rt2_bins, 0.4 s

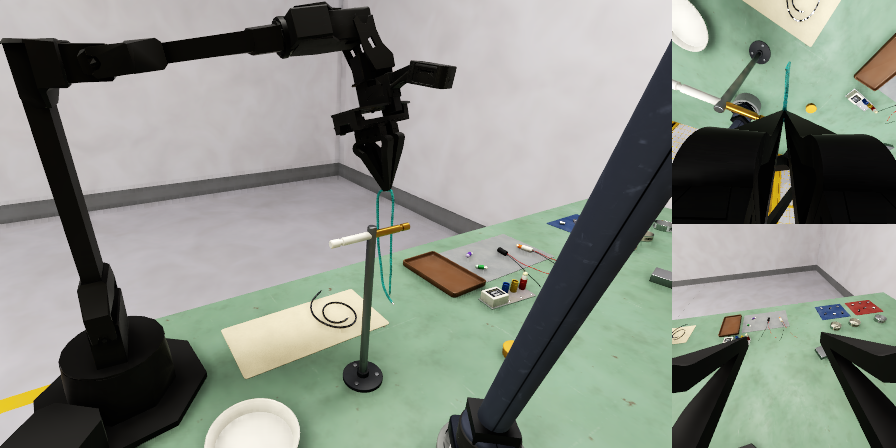R 266 -487 321, 78 48 -40, 52 -85 -1, 66. L 215 124 282, -16 -28 -95, 90 -44 -2, 1. Camera -309 131 439, 91 11 -39, 13 -99 2

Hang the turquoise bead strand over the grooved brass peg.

0 128 128 128 128 128 128 0 123 98 130 123 125 73 253
